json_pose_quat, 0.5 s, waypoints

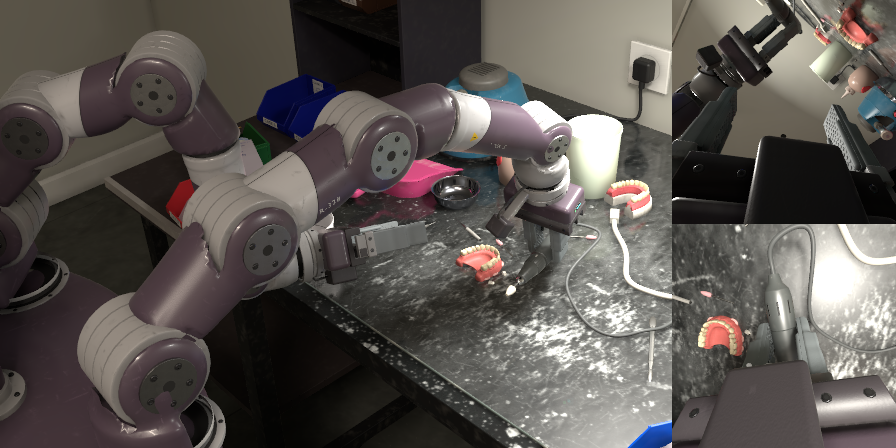R 670 -192 71, 29 14 -95, 23 -97 -7, 26. L 494 -89 130, 94 -33 -6, 26 83 -49, 94. Camera -198 -897 835, 49 68 -54, 77 -63 -9
{"right": {"position": [0.670, -0.192, 0.071], "rotation": [0.053, -0.981, -0.111, -0.153], "gripper": 0.026}, "left": {"position": [0.494, -0.089, 0.130], "rotation": [0.623, -0.063, 0.726, -0.284], "gripper": 0.094}}

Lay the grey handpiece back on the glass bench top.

{"right": {"position": [0.672, -0.199, 0.027], "rotation": [0.026, -0.974, -0.166, -0.151], "gripper": 0.000}}
